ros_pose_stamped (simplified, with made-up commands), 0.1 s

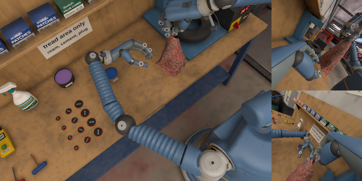R 605 54 1256, 20 14 -97, 77 59 24, 0, tips 21 66 197, 37 78 199, 7 80 198, -22 81 194. L 676 151 1039, -79 -47 -38, -50 87 -4, 45, tips 26 -39 198, 37 -110 200, 7 -111 199, -22 -111 194. Camera 55 566 2170, 40 -19 -90, -60 -80 -9
right_pose: {position: {x: 0.6053, y: 0.0542, z: 1.2557}, orientation: {x: 0.442, y: 0.889, z: 0.107, w: 0.058}}
right_gripper: {position: 0.0000}
right_thumb: {thumb_x: 0.0208, thumb_y: 0.0656, thumb_z: 0.1972}
right_index: {index_x: 0.0371, index_y: 0.0784, index_z: 0.1991}
right_middle: {middle_x: 0.0069, middle_y: 0.0801, middle_z: 0.1983}
right_ring: {ring_x: -0.0221, ring_y: 0.0809, ring_z: 0.1940}
left_pose: {position: {x: 0.6757, y: 0.1506, z: 1.0388}, orientation: {x: 0.205, y: -0.806, z: 0.159, w: 0.532}}
left_gripper: {position: 0.0449}
left_thumb: {thumb_x: 0.0261, thumb_y: -0.0395, thumb_z: 0.1980}
left_index: {index_x: 0.0373, index_y: -0.1101, index_z: 0.1996}
left_middle: {middle_x: 0.0070, middle_y: -0.1105, middle_z: 0.1993}
left_ring: {ring_x: -0.0220, ring_y: -0.1111, ring_z: 0.1941}

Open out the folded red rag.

right_pose: {position: {x: 0.6051, y: 0.0544, z: 1.2557}, orientation: {x: 0.442, y: 0.889, z: 0.106, w: 0.058}}
right_thumb: {thumb_x: 0.0291, thumb_y: 0.0892, thumb_z: 0.1889}
right_index: {index_x: 0.0363, index_y: 0.0656, index_z: 0.1940}
right_middle: {middle_x: 0.0078, middle_y: 0.0751, middle_z: 0.1966}
right_ring: {ring_x: -0.0221, ring_y: 0.0808, ring_z: 0.1940}
left_pose: {position: {x: 0.6596, y: 0.1415, z: 1.0341}, orientation: {x: 0.205, y: -0.806, z: 0.159, w: 0.532}}
left_thumb: {thumb_x: 0.0261, thumb_y: -0.0393, thumb_z: 0.1981}
left_index: {index_x: 0.0372, index_y: -0.1098, index_z: 0.1995}
